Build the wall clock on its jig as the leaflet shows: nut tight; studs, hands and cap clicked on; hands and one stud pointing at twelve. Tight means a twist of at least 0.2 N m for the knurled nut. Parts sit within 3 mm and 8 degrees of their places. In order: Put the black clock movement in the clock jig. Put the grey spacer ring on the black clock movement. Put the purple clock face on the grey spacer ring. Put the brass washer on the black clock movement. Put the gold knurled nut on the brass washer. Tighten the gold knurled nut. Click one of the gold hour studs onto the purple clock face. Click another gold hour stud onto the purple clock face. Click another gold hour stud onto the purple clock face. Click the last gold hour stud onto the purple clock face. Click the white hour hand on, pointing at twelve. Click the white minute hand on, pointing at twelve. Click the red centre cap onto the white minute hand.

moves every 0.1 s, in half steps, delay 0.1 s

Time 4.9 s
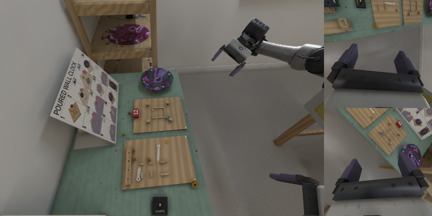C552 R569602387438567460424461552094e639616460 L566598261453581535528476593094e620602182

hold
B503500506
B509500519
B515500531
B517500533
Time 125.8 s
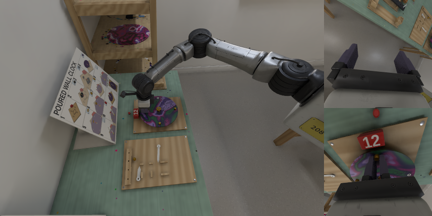C552 R482657371496600500493500600011e548590417 L601598204442581502470476592094e690603171

hold
hold
hold
hold
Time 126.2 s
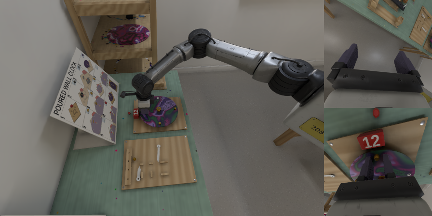C552 R482657370497600500493500600026e548590417 L601598204442581502470476592094e690603171

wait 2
R499484497
R499468490499498502492
R497464475499496502500
R496468456500494500500
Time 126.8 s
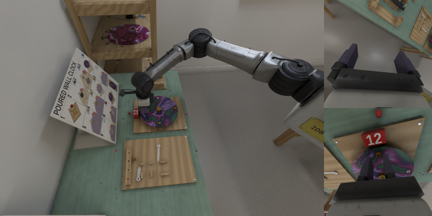C552 R482651368496600500492500600026e547590417 L601598204442581502470476592094e690603171

R495478427500490500500
R492492404501488503500e457498451
R490502389500486504500
R488508383498484503500
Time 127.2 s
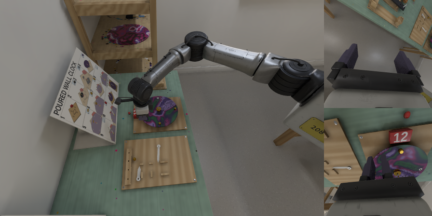C552 R480649348494600499483500599018e539590406 L601598204442581502470476592094e690603171

R489512382499484502500
R490512380501486503500
R491510387499486502500
R492510400498486503500
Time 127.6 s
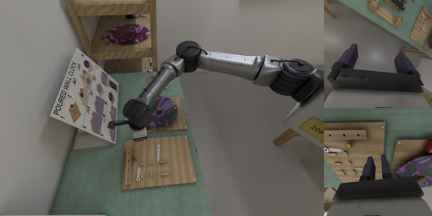C552 R478651320493600498471500596018e530593388 L601598204442581502470476592094e690603171

R493508421498490503500
R495506443499492502500
R497502470
hold
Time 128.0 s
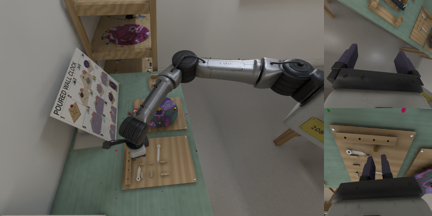C552 R477652309492600497466500594018e527594377 L601598204442581502470476592094e690603171

hold
hold
hold
R500508500e500496500
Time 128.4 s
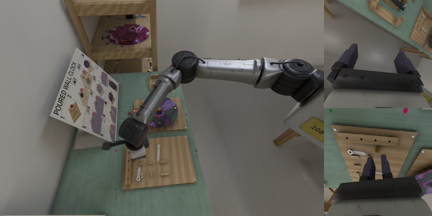C552 R477652309492600497466500594018e527594378 L601598204442581502470476592094e690603171

R500518500
R502526501
R501532503
R499532502
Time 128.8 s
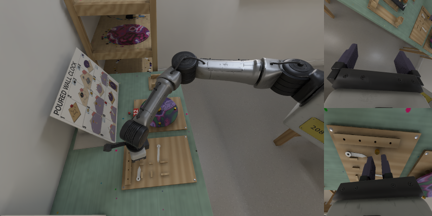C552 R477658310492600497466500594018e527595377 L601598204442581502470476592094e690603171

R500526500
R500518500
R500512500
R500506500
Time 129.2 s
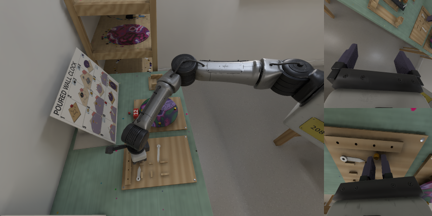C552 R477662310492600497466500594018e527597376 L601598204442581502470476592094e690603171

hold
R500500500502500501481
hold
hold
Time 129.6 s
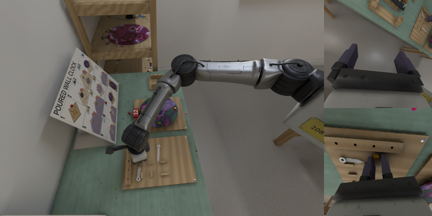C552 R477662310492600498466500594018e527597376 L601598204442581502470476592094e690603171

hold
hold
hold
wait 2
R503490511500508500500
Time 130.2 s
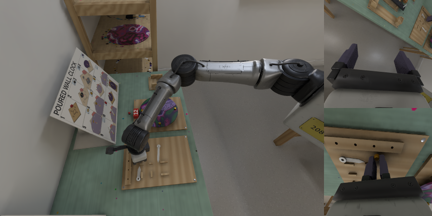C552 R477662310492600498466499594011e527597376 L601598204442581502470476592094e690603171

R508480526500516500500
R512474547499530502500
R517472564499542502500
R522470581500554500500
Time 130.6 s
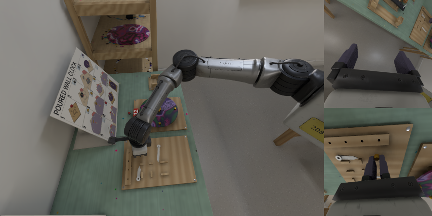C552 R480657319490599499487500599011e529595386 L601598204442581502470476592094e690603171

R524472592500562500500
R526472597500564500500
R527472598500566500500
R527474598500566500500
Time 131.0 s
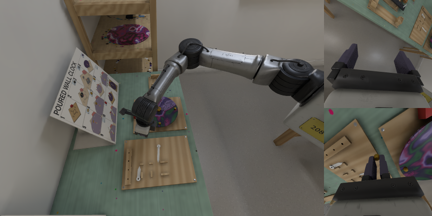C552 R485651340490599504535500594011e538592404 L601598204442581502470476592094e690603171

R527474598500566500500
R527472598501566498500
R527472598503566499500
R526474597502566501500
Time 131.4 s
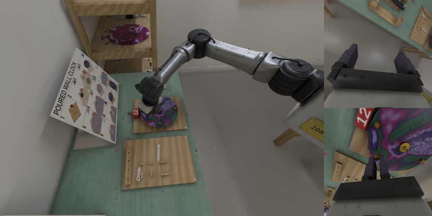C552 R491645362493599508576500565011e549589418 L601598204442581502470476592094e690603171

R527474595500564500500
R526478593501562498500
R524484584503556499500e549498539 Le500502500
R518498567502544501500
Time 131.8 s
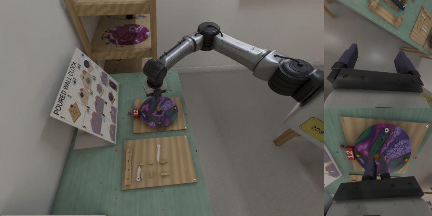C552 R496640382497599512597500523011e560587429 L601598204441581502470476592094e690603171

R514514546500532500500
R509532528501520498500
R503544511
R501548503502502501500
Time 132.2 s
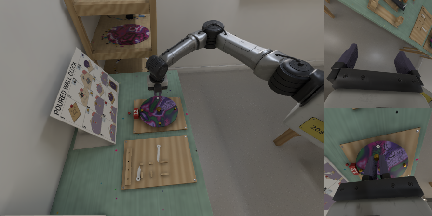C552 R498646389500599512600499507011e564587431 L601598204442581502470476592094e690603171

R500546500
R500536500
R500524500
R500512500
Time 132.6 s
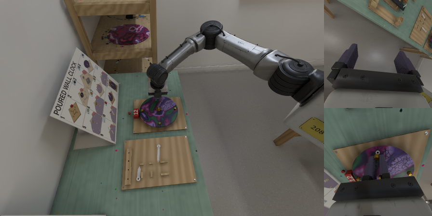C552 R498654389499599513600500506011e562587430 L601598204442581502470476592094e690603171

R500504500
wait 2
R500502500
R502502501498500499500
R502502501
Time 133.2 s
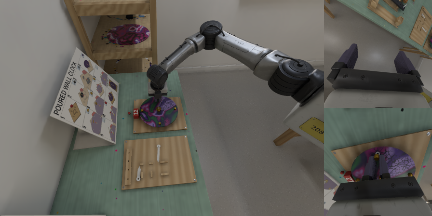C552 R498655389499599512600500506011e562587430 L601598204442581502470476592094e690603171

R502502501
hold
hold
hold
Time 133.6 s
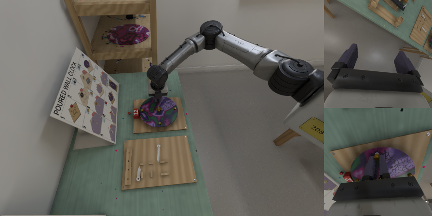C552 R499655389500599512600500506011e563587430 L601598204442581502470476592094e690603171

R502500501
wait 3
R500502500
R500506500
R500508500
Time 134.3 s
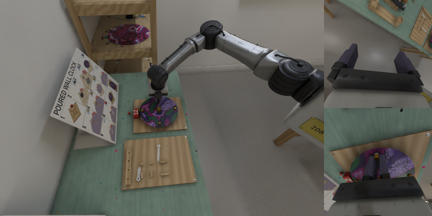C552 R499656389499599512600500506011e563587430 L601598204442581502470476592094e690603171

R500510500
R500514500497500501500
R500520500
R500524500
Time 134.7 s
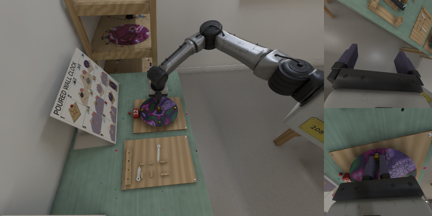C552 R499657389499599511600500506011e562587430 L601598205442581502470476592094e690603171

R500528500497498501500
R500530500496498500500
R502530501496500500500
R502530501496500500500
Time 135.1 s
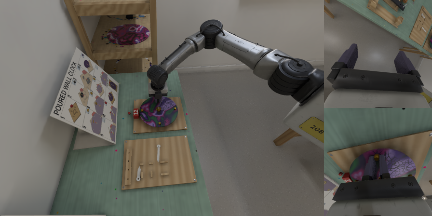C552 R499657390500600506600500506011e563587431 L601598205441581503470476592094e690603171

R500528500496500500500
R500528500
R500526500499500502500
R500518500
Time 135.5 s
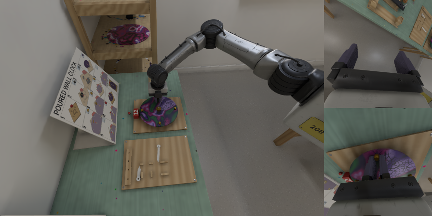C552 R499657390500600503600500506011e564587431 L601598205441581502470476592094e690603171

R500510500500500500500
R500504500
R500498500
R500496500
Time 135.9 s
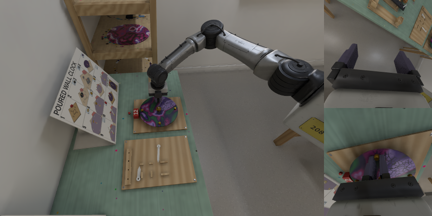C552 R499657390500600503600500506011e564587431 L601598204442581502470476592094e690603171

hold
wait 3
R500500500
R500502500500500500515
hold
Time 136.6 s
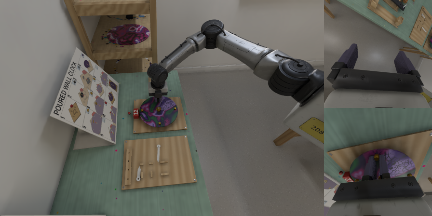C552 R499657390500600503600500506011e564587431 L601598204442581502470476592094e690603171

hold
hold
hold
hold
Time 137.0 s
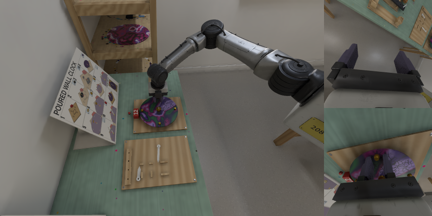C552 R499657390500600503600500506026e564587431 L601598204442581502470476592094e690603171

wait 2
R499484502
R498466499500498500500e506502506
R497454489502494501500e502504504
R496452476504486500508e490502497
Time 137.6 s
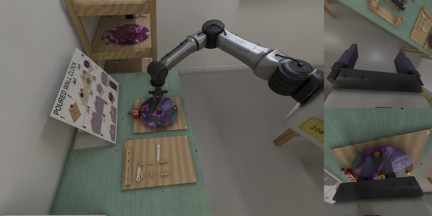C552 R499651389499600503600500509026e565587432 L601598204442581502470476592094e690603171

R490462454509474501500e474502482
R483474431511462502500
R478490412514452504500
R476502397516444508500
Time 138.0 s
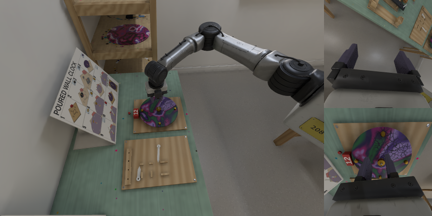C552 R495644375496599511594500535034e556588426 L601598204442581502470476592094e690603171

R475508390515438509500
R473510390514438511500
R471508389513438513500
R472508387512438514500e444504429
